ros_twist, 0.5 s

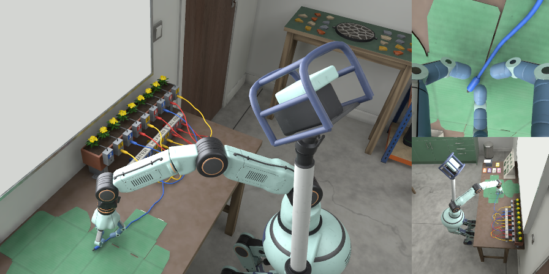R 537 402 21, 5 13 -99, -95 31 -1, 27, tips 0 -21 132, 19 11 132, -18 10 133. Base. Camera -53 1008 1228, 28 -70 -65, -90 -43 8

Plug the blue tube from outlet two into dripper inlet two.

twist: {linear: {x: -0.005, y: 0.016, z: -0.005}, angular: {x: 0.00, y: 0.00, z: -0.01}}
gripper: {position: 0.028}
thumb: {thumb_x: 0.000, thumb_y: 0.000, thumb_z: 0.000}
index: {index_x: 0.000, index_y: 0.000, index_z: 0.000}
middle: {middle_x: 0.000, middle_y: 0.000, middle_z: 0.000}
cmd_vel: {linear: {x: 0.000, y: 0.000}, angular: {z: 0.000}}
